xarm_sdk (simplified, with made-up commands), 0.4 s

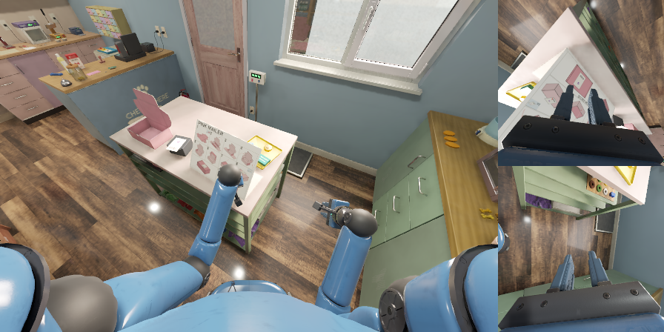R 410 -316 1022, 57 -3 -82, 80 -19 56, 30. L 526 79 1021, 41 8 -91, -19 98 -1, 30. Base. Head 0 50. Camera 107 -2 1659, 64 0 -77, 0 -100 0
right.set_servo_cartesian([410.3, -315.6, 1022.1, 145.5, -4.8, 80.1])
right.set_gripper_position(267)
left.set_servo_cartesian([525.7, 79.3, 1021.1, -179.6, 25.0, -168.7])
left.set_gripper_position(267)
base.move(0.0, 0.0, 0.0)
head.move(0.1, 49.9)

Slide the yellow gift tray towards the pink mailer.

right.set_servo_cartesian([410.8, -314.5, 1022.3, 145.5, -4.7, 80.1])
left.set_servo_cartesian([526.1, 80.4, 1021.0, -179.6, 24.9, -168.7])
base.move(-1.9, -22.3, 0.7)
